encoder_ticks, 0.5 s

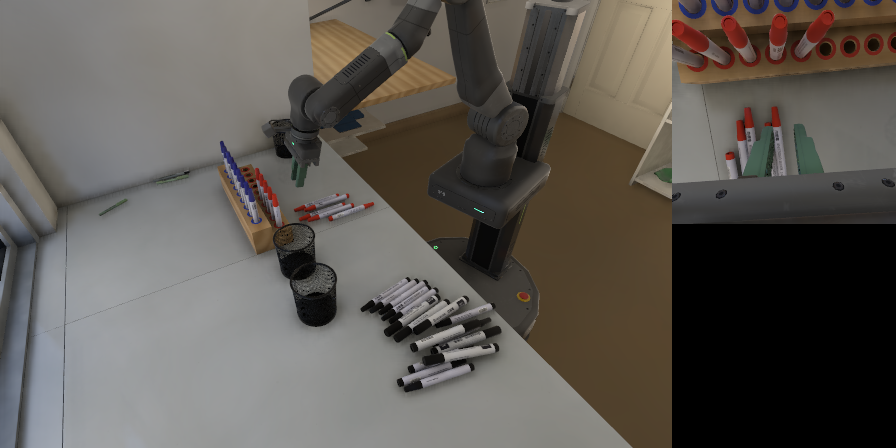R joints 19 38 81 -7 50 4, 567 -263 919, 15 -15 -98, -32 -94 10, 20. Torso joints 397. Base. Camera 1084 435 1503, -51 -56 -65, -71 70 -4
2261,2478,2969,1966,2619,2092,20,397,0,0,2048

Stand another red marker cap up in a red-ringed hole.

2257,2561,2828,2007,2913,2061,20,397,0,0,2048
